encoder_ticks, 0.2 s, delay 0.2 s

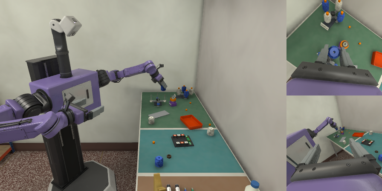R joints 151 87 36 132 13 -57 121, 363 -120 308, -3 100 -7, 99 2 -12, 94. L joints 120 121 78 123 19 108 20, 348 634 160, 33 51 -80, 85 -53 1, 38. Torso joints 571. Camera 948 -638 667, -49 78 -39, 85 52 -1
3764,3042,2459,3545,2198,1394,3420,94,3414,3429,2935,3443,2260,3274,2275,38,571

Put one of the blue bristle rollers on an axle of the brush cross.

3764,3042,2458,3545,2198,1395,3420,94,3408,3568,2950,3478,2259,3237,2221,0,571
